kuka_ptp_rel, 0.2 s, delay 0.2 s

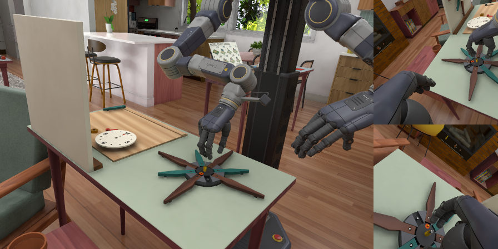R joints -4 49 -88 84 11 -89 95, 422 95 859, 2 1 -100, 100 -9 2, 37, tips 15 21 124, 24 73 125, 6 73 125, -10 41 62, -21 39 56. L joints 85 59 -72 85 93 -86 -41, 419 370 984, -16 -20 -97, -77 64 0, 96, tips 15 12 123, 21 -106 124, 4 -106 125, -13 -107 122, -28 -104 102. Torso joints 643. Base. Camera 1006 496 1217, -70 -62 -37, -68 73 6

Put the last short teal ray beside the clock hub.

R: PTP_REL {A1 11.52, A2 -2.62, A3 -5.33, A4 6.62, A5 -2.58, A6 -4.03, A7 2.91}
R: GRIP(37.3)
R: SET_ring({ring_x 0.0, ring_y 0.0, ring_z 1.5})
R: SET_little({little_x 0.6, little_y -0.7, little_z 1.6})
L: PTP_REL {A1 -0.01, A2 -0.02, A3 -0.01, A4 -0.07, A5 0.00, A6 0.01, A7 -0.07}
